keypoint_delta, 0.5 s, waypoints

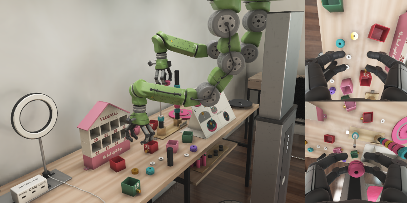R 52 352 1485, 6 100 -3, 44 0 90, 33, tips 18 -25 130, 18 24 130, -18 25 130, -18 -25 131. L -87 543 1136, -6 99 -9, -82 0 58, 46, tips 18 31 131, 18 -31 130, -18 -31 131, -18 31 131. Base. Camera 674, -1 29 96, 100 4 0

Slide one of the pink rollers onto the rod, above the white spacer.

R498509496500500494503501502i500500500m500493497r500507497 L499500501504501496497501502t500500499i500500500m500500499r500500500
